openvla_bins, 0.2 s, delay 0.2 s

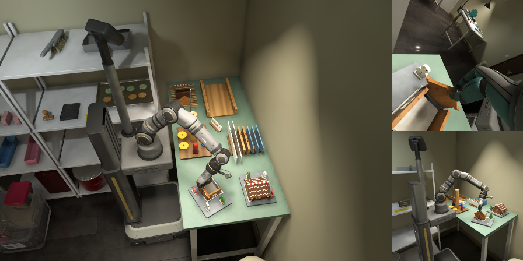R 33 282 1428, -5 58 82, -85 40 -33, 0, tips 12 32 105, 13 48 106, 6 38 55. Base. Camera 2243, -1 -64 -77

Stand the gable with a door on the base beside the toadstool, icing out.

130 128 130 128 130 131 0 128 128 128 128 128 128 128 128 128 128 128 128
